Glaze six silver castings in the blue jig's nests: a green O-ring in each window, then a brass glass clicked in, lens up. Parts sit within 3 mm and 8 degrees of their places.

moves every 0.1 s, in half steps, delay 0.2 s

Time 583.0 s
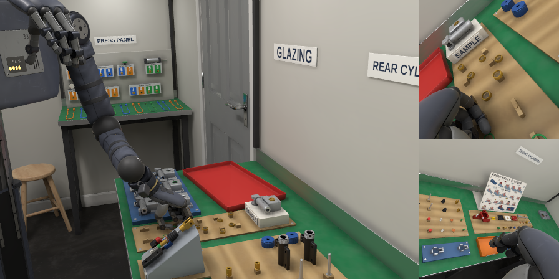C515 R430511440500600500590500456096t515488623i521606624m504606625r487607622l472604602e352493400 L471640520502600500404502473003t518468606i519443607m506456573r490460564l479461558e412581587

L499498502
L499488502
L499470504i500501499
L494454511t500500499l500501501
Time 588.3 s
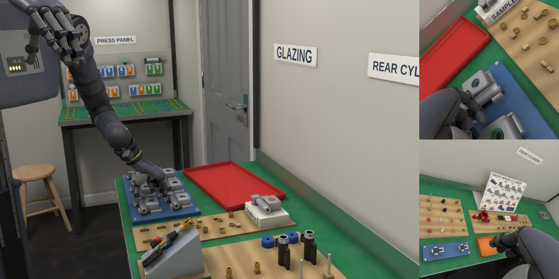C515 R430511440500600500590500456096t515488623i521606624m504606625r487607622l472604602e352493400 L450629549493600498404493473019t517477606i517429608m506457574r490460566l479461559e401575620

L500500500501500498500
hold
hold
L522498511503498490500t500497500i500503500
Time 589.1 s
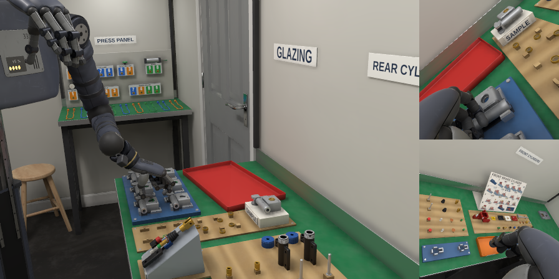C515 R430511440500600500590500456096t515488623i521606624m504606625r487607622l472604602e352493400 L456628551512599503405512473015t517474606i517432607m506457574r490460566l479461559e399575619

L495512496t501497499i501505499m500500499r500500499l500500499
L495510496501500498500t500502501i500498501m500500501r500500501l500500501
hold
Lt500504501
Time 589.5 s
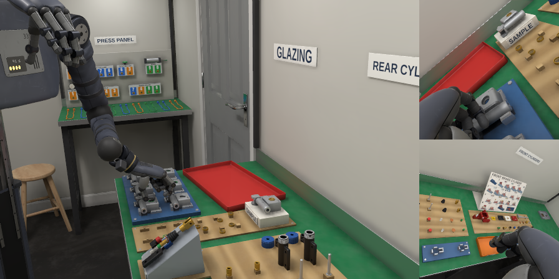C515 R430511440500600500590500456096t515488623i521606624m504606625r487607622l472604602e352493400 L457629551516599504405517473012t517472606i518434607m506457574r490460566l479461559e399576618

L500504500499500502500t501504501
L499498502498500506500
L494492498498500512500t501504502
L478492492496500517500t500502501
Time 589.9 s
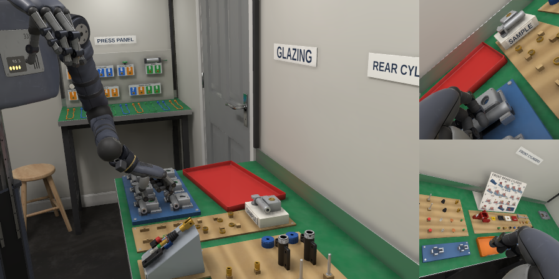C515 R430511440500600500590500456096t515488623i521606624m504606625r487607622l472604602e352493400 L457629551515599504405516473014t517473606i518432608m506457574r490460566l478461560e399576618

L465494486493500521500t500499500
L472498490496500515500
hold
hold
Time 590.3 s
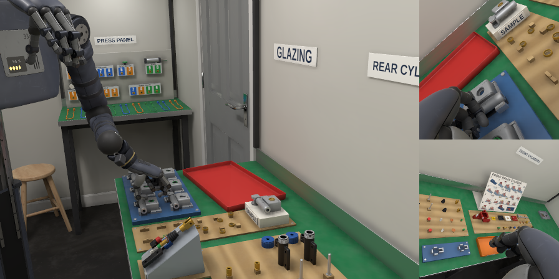C515 R430511440500600500590500456096t515488623i521606624m504606625r487607622l472604602e352493400 L451628549503600501404503473016t517475607i518432608m506457574r490460566l478461560e398576618

hold
hold
L502490494500506500500i500501500
L506480484500514500500t500497499i500504499m500500499r500500499l501500499e522496505
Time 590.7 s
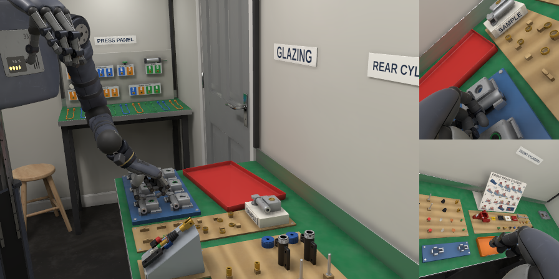C515 R430511440500600500590500456096t515488623i521606624m504606625r487607622l472604602e352493400 L451628548502600500404502473016t517475607i518432608m506457574r490460566l478461560e397576618

L512480466500528500500t499500500i500501500m499500500r500500499
L520484447500542500500t500499500m499500500r500499500
L523488434500554500500m500500501r500500501
L526494428500562500500l500500501
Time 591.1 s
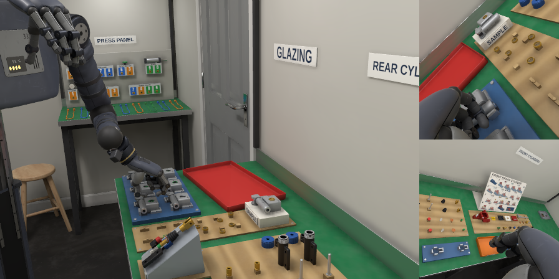C515 R430511440500600500590500456096t515488623i521606624m504606625r487607622l472604602e352493400 L452625543502600500401502488013t517473606i518434608m506457574r490460566l479461559e402575618

L526498428500566500500e569484495
L526502431498566499500e573478493
L526506431497566500500
L523510431499566502500
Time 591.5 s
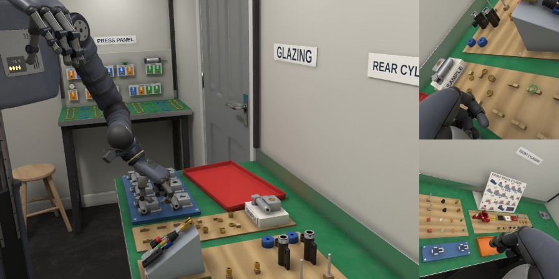C515 R430511440500600500590500456096t515488623i521606624m504606625r487607622l472604602e352493400 L458624527502600500406502535013t517473606i518433608m506457575r490460567l479461560e415573615

L523518431499566502500
L523526434499564502500
L520534447499554502500
L515538463497542500500
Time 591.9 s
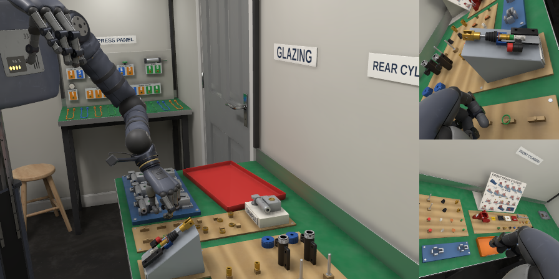C515 R430511440500600500590500456096t515488623i521606624m504606625r487607622l472604602e352493400 L463627512501600499435501576013t517473606i518433608m506457575r490460567l479461560e430569610

L508536481498528499500
L504528493498514499500
L500516500499506502500
L499506502
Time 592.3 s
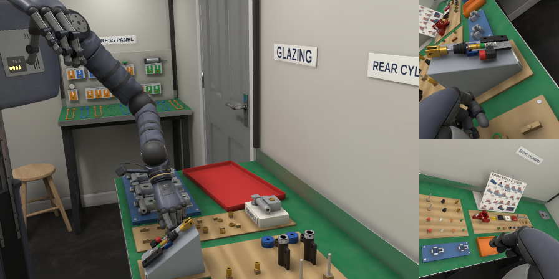C515 R430511440500600500590500456096t515488623i521606624m504606625r487607622l472604602e352493400 L466635504501600499459502591013t517473606i518433608m506457575r490460567l479461560e440565603

hold
hold
L498506499
L498510499
